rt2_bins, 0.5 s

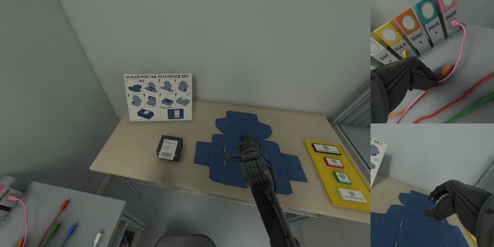R 466 -231 1015, 52 2 -85, 76 -48 45, 21, tips 12 23 104, 20 56 105, 5 56 105, -8 33 55, -18 33 50. L 105 573 863, 26 -4 -97, -19 -98 -1, 0, tips 10 -35 105, 20 -39 104, 3 -41 104, -8 -34 51, -18 -33 46. Base. Head 0 48. Camera 129 0 1514, 67 0 -74, 0 -100 0

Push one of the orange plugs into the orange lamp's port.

0 128 128 128 128 128 128 189 128 128 128 128 128 128 128 128 128 128 128 128 128 128 128 115 131 128 128 128 128 253 128 128 128 128 128 128 128 128 128 128 127 126 128 127 126 128 128 128 128 128
